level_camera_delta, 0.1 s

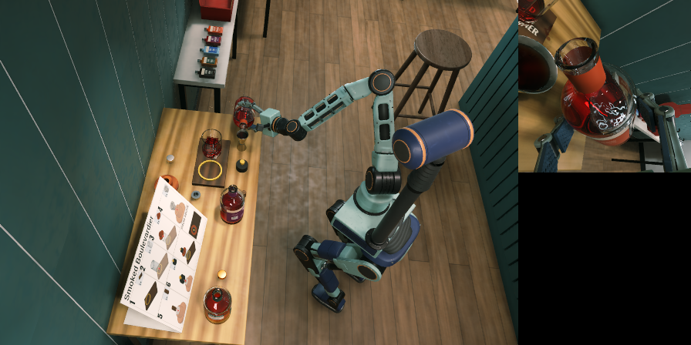R 43 1388 1188, -69 41 59, -22 -90 38, 85. Base. Camera 2330, 6 84 54, 100 -7 0

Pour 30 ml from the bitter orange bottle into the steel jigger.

R494472497495504504490 B500500500
